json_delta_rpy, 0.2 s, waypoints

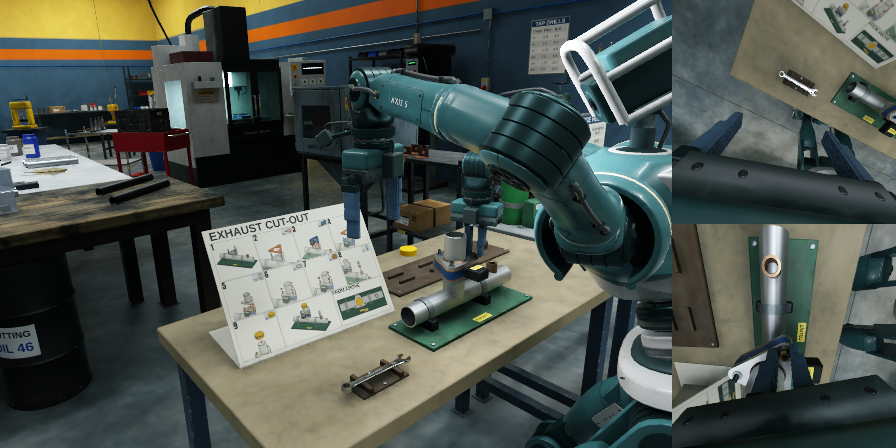R 346 -60 154, 0 1 -100, -100 -1 0, 17. L 352 371 335, 0 0 -100, 0 -100 0, 110. Base. Camera -58 1002 554, 59 -76 -28, -80 -60 -4

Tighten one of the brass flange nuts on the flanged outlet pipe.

{"right": {"position": {"x": 0.0, "y": 0.3, "z": -0.1}, "rotation": {"roll": 0.0, "pitch": 0.0, "yaw": -2.0}, "grip": 0.09}, "left": {"position": {"x": 0.1, "y": 0.0, "z": 0.0}}, "base": {"forward": 0.1, "left": 0.0, "turn_left": 0.0}}
